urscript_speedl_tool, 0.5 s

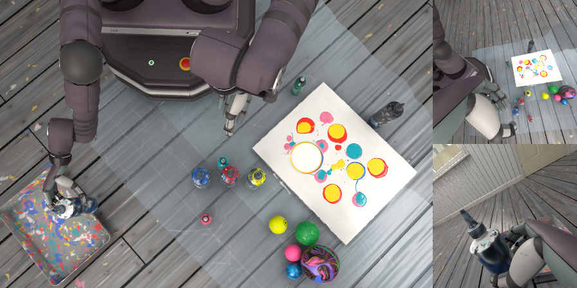R -455 1244 50, 47 48 -74, -88 18 -45, 53, tips 15 6 140, 21 74 141, 5 74 141, -13 71 136, -27 69 121. L 39 790 203, -9 83 -55, -37 -54 -76, 30, tips 15 -19 140, 21 -64 141, 4 -64 141, -12 -65 136, -28 -67 121. Camera 1505, 0 98 20, 100 0 0

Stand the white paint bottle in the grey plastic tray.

speedl(in_tool([-0.089, 0.197, 0.023, -0.23, 0.10, -0.11]), a=5) # right
rq_move(171) # right
set_thumb([0.000, 0.000, 0.000]) # right
set_index([0.000, 0.000, 0.000]) # right
set_middle([0.000, 0.000, 0.000]) # right
set_ring([0.000, 0.000, 0.000]) # right
set_little([0.000, 0.000, 0.000]) # right
speedl(in_tool([0.000, 0.000, 0.000, 0.00, 0.00, 0.00]), a=5) # left
rq_move(187) # left
set_thumb([0.000, 0.000, 0.000]) # left
set_index([0.000, 0.000, 0.000]) # left
set_middle([0.000, 0.000, 0.000]) # left
set_ring([0.000, 0.000, 0.000]) # left
set_little([0.000, 0.000, 0.000]) # left
